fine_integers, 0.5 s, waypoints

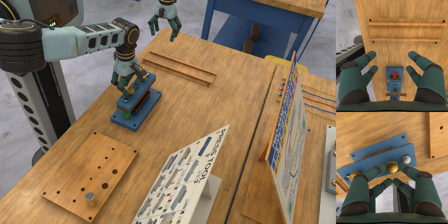R 401 -35 136, 0 0 -100, -31 -95 0, 21, tips 18 -18 131, 19 19 132, -19 9 128, -19 -7 128. L 398 263 191, 0 0 -100, 100 1 0, 66, tips 19 41 131, 19 -41 131, -19 -41 131, -19 41 131. Camera 791 -629 803, -24 62 -74, 90 43 7
40143,-3519,13615,31030,-4861,14,2100,1842,-1817,13142,1857,1903,13161,-1857,874,12831,-1857,-724,12806,39764,26330,19099,-22132,-22294,-27,6604,1904,4126,13060,1857,-4099,13108,-1857,-4105,13112,-1857,4120,13101

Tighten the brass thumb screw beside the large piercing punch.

41920,-2268,13653,22005,-22459,6,606,1863,-1070,12963,1857,817,12842,-1857,860,12833,-1857,-711,12808,39762,26323,19093,-22135,-22296,-20,6675,1902,4190,13056,1857,-4105,13108,-1857,-4096,13115,-1857,4100,13103
